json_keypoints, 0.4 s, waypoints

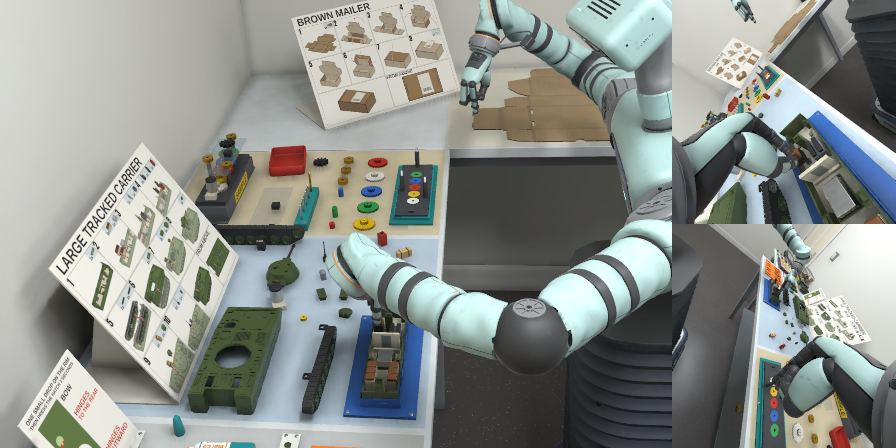R 387 -351 201, 0 0 -100, 54 84 0, 0, tips 18 37 68, 15 40 104, 5 36 62. L 538 191 75, 0 -3 -100, -6 100 -2, 0, tips 13 -33 104, 14 -46 104, 6 -38 53. Base. Camera 367 1271 919, 17 -84 -52, -98 -15 -9
{"right": {"points": [386.4, -350.9, 320.8, 381.2, -359.0, 200.8, 392.0, -342.2, 200.8], "thumb": [18.0, 37.1, 67.6], "index": [14.5, 39.8, 104.5], "middle": [5.1, 36.5, 62.4]}, "left": {"points": [538.4, 194.2, 194.7, 537.4, 201.2, 74.5, 538.6, 181.2, 75.0], "thumb": [12.9, -33.3, 103.7], "index": [13.7, -46.4, 104.4], "middle": [5.6, -38.0, 52.6]}, "base": [0.0, 0.0, 0.000]}

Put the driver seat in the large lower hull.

{"right": {"points": [386.6, -350.8, 320.8, 381.4, -358.9, 200.8, 392.1, -342.0, 200.8], "thumb": [18.0, 36.7, 67.4], "index": [14.2, 40.4, 104.7], "middle": [5.1, 36.9, 62.4]}, "left": {"points": [537.9, 194.1, 189.4, 537.0, 201.3, 69.2, 538.2, 181.3, 69.7], "thumb": [13.0, -38.3, 101.9], "index": [14.6, -41.3, 102.6], "middle": [5.6, -37.9, 52.5]}}
